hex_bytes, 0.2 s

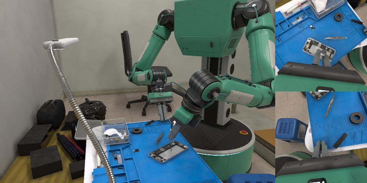R 105 392 891, 10 84 -53, -98 1 -17, 5. L 106 342 638, -39 89 25, 55 1 83, 9. Camera 410, -1 28 96, 100 3 0

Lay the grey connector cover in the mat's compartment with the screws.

800800800800800800DC1800800800800800800FED
